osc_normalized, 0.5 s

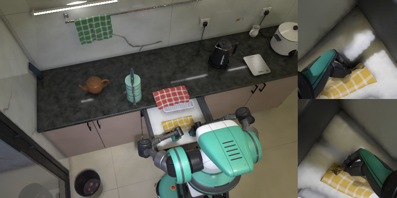R 423 -103 704, 77 0 -64, -64 0 -77, 0, tips 14 41 125, 26 50 125, 7 53 126, -10 43 56, -22 42 51. L 425 80 705, 78 0 -63, 63 0 78, 0, tips 13 -37 126, 25 -46 124, 7 -50 127, -10 -43 56, -22 -42 51. Base. Camera -283 444 2518, 50 -13 -85, -25 -97 -1

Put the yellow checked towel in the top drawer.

[-0.011, 0.005, -0.023, 0.000, 0.000, 0.000, 1.00, 0.000, 0.000, 0.000, 0.000, 0.000, 0.000, 0.000, 0.000, 0.000, 0.000, 0.000, 0.000, 0.000, 0.000, 0.000, -0.013, 0.003, -0.025, 0.000, 0.016, 0.000, 1.00, 0.000, 0.000, 0.000, 0.000, 0.000, 0.000, 0.000, 0.000, 0.000, 0.000, 0.000, 0.000, 0.000, 0.000, 0.000, 0.000, 0.000, 0.000]
